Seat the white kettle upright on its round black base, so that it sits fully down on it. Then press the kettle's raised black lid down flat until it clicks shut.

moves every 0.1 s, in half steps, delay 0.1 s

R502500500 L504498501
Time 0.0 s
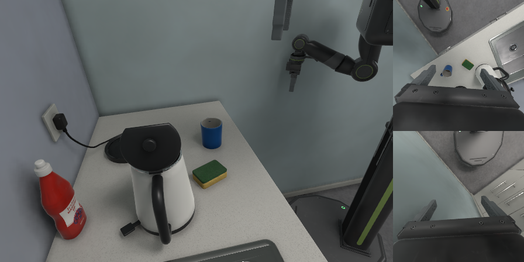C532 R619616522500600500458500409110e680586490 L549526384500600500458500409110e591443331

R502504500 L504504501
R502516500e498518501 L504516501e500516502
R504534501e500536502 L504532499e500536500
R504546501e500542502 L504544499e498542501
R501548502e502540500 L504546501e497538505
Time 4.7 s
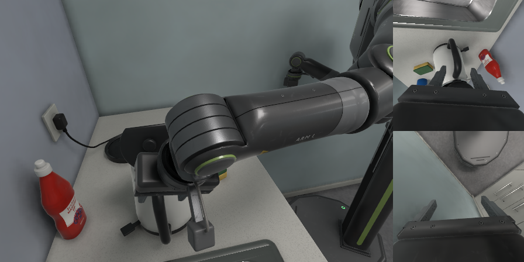C532 R619636522500600500458500409110e681606490 L482579315463584539408471474060e569534325

hold
hold
hold
hold
L498508510
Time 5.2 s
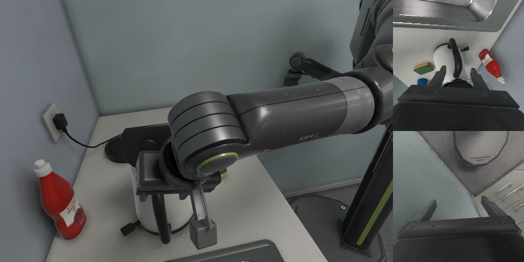C532 R619636522500600500458500409110e681606490 L482578315463584539408471474060e570534324

L492522519
L483540529
L475552535
L475558539
L477554538
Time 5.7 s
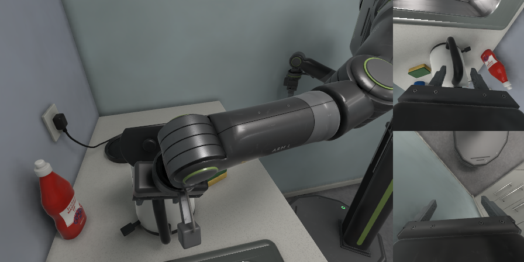C532 R619636522500600500458500409110e680606490 L477589321463584539408472474060e565539329

L485540529
L491528521
L497520514
L497514512
L500504508
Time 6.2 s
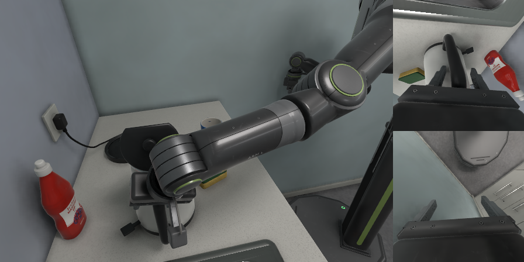C532 R619636522500600500458500409110e681606490 L472599327463584539408472474060e558543338

hold
hold
L504496507502498500460
L504496507502498500460
L504496507500500500460
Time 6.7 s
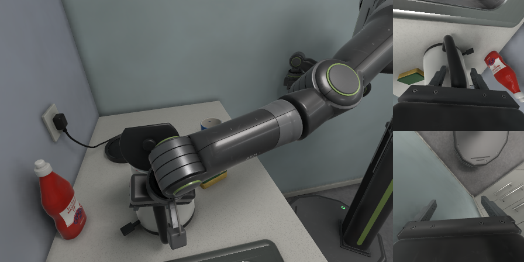C532 R620636522500600500458500409110e681606490 L472600327463584539408472474056e557543339

L503496507500500500460
L503496507501500502460
hold
hold
hold
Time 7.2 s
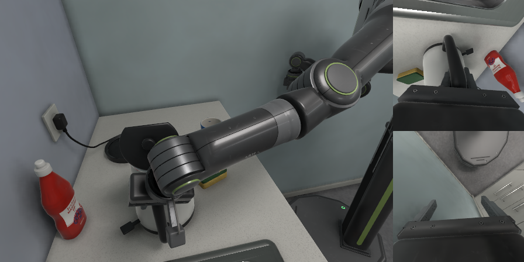C532 R619636522500600500458500409110e681606490 L471600328463584539408472474025e557542340

hold
hold
L505482505
L504466509500498500500
L500438516500496502500
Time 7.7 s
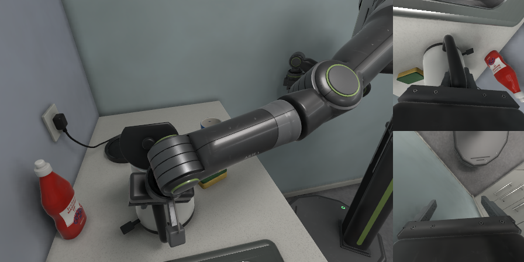C532 R619636522500600500458500409110e681606490 L471599328464585539408472474025e557543339

L496416528503492503500
L489418557508486502500
L478434585510480502500
L470458602512478503500
L465472605510476502500
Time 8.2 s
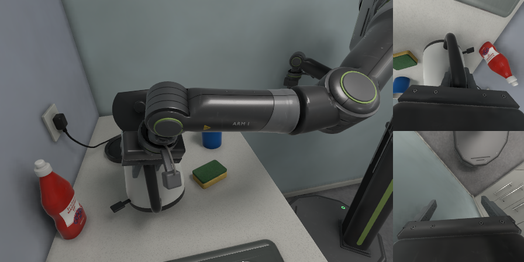C532 R620636522500600500458500409110e681606490 L465585344458586530413471460025e561546337

L466480603508474502500
L468482601510474502500
L472472602510476502500
L474472603509478504500
L472478602509476504500
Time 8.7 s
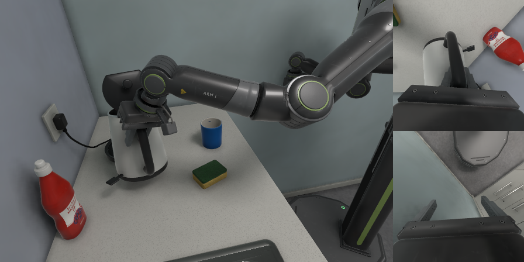C532 R619636522500600500458500409110e681606490 L454584371452586517426471440025e552553354

L470488604509476504500
L468490603509478504500
L469490598509478504500
L476494587507482504500
L482498570507486506500
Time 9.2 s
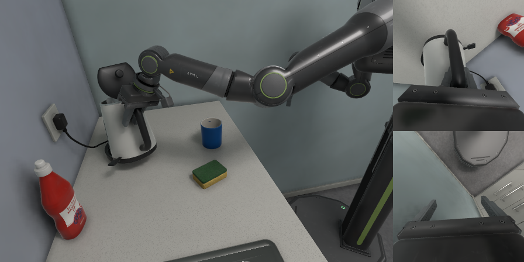C532 R619636522500600500458500409110e681606490 L444586398449586506442471424025e544553380

L491502547507492506500
L496504528504496501500
L499508512
hold
hold
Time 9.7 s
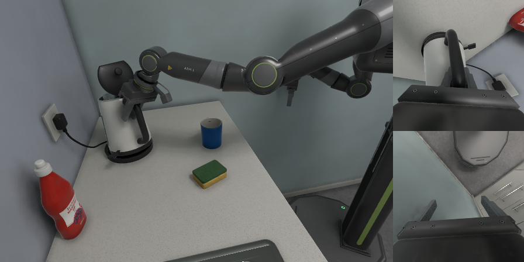C532 R620636522500600500458500409110e681606489 L441588405446584507446472420025e542551387

hold
L504494501501500502500
L504492501507500506500
L502488500512500509500
L502486500516498512500
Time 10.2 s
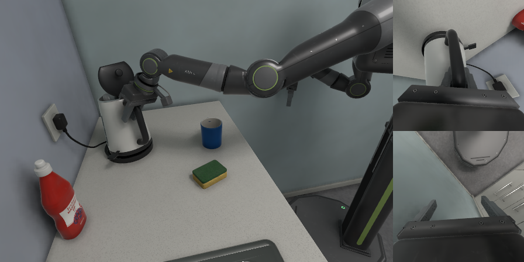C532 R619636522500600500458500409110e681606490 L441588405444582511447475419025e543553384

L501486502515498514500
L503482505513500513500
R508498502 L505486503
L508496502508500510500
L508502502
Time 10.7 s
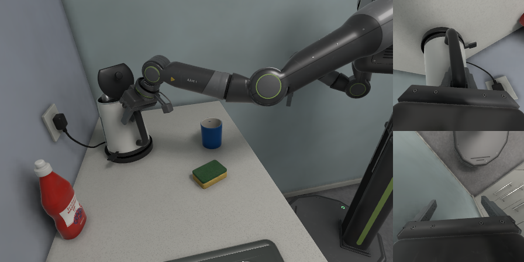C532 R619636522500600500458500409110e681606490 L440590405441579516448477418025e545556382

L507502504
L506506501
L506516501504500501525
L506514501
hold
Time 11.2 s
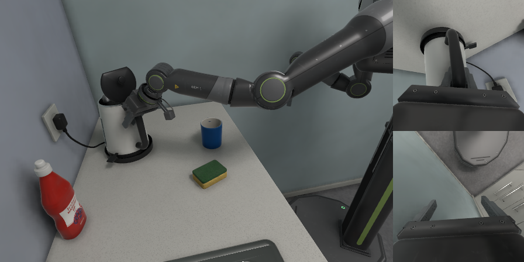C532 R620636522500600500458500409110e681606490 L440593405438576519449479417025e547559381

hold
hold
hold
hold
hold
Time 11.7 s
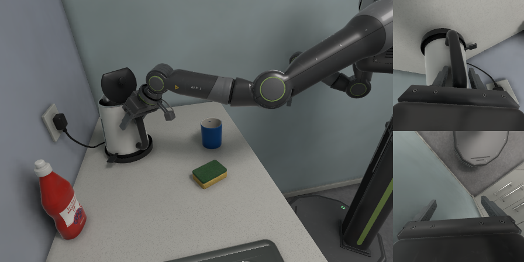C532 R620636522500600500458500409110e681606490 L440594405438576518449478417050e546558381

hold
hold
hold
hold
L502498499
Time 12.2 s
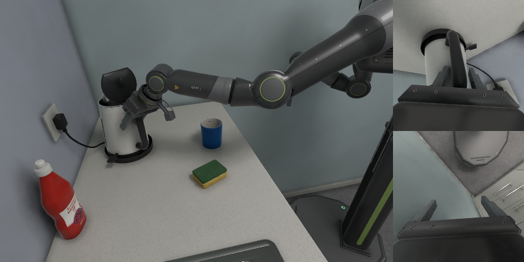C532 R620636522500600500458500409110e681606490 L440594405438577518449478417050e546559381

hold
hold
hold
L510482502496500499500
L518464502491502496500
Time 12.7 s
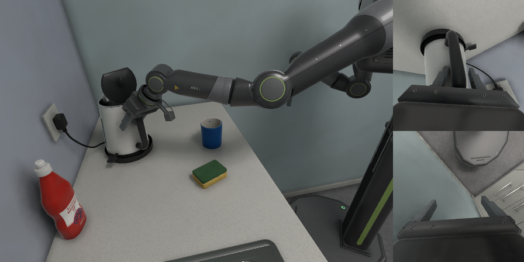C532 R619636522500600500458500409110e681606490 L441593405438577517449478417050e546558381

L529440500485502493500
L535418498483502492460
L532402495486502499460
L524394495492502508460
L511394496498502516500
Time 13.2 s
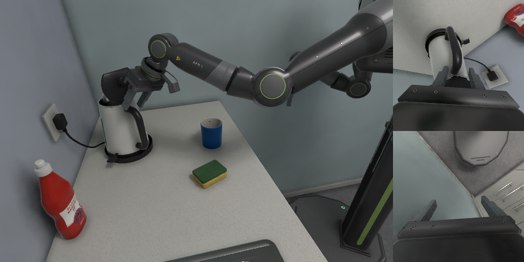C532 R620636522500600500458500409110e681606490 L447574404441580509447470421049e545556379

L500406500501502521460
L481436518504500519500
L463466537504500517500
L451490550502500517500
L447502553502500517500
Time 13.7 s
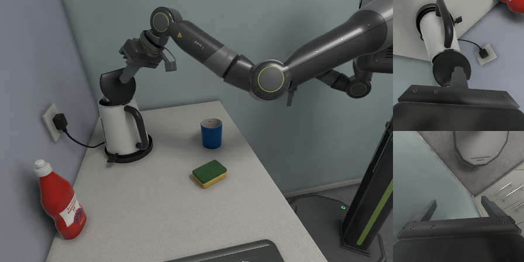C532 R620636522500600500458500409110e681606490 L440556410427567511453462421000e543551382

L447510551503502515500
L450516546503502513500
L457522537502500511500
L464526531
L479528520499500504500
